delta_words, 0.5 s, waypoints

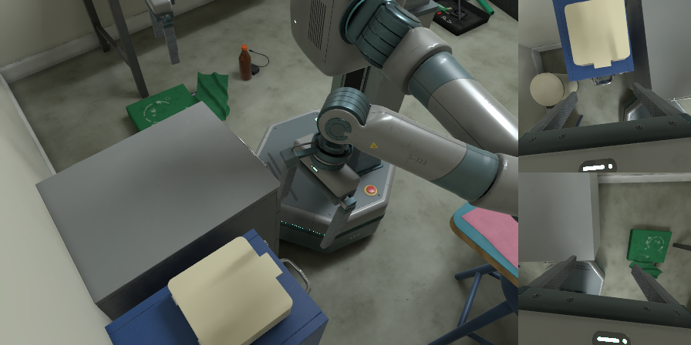R -276 703 970, 0 100 0, -45 0 89, 128. L 79 705 408, -17 98 -12, -58 0 82, 128. Base. Camera 893, -1 81 59, 100 2 0

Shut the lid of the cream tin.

done
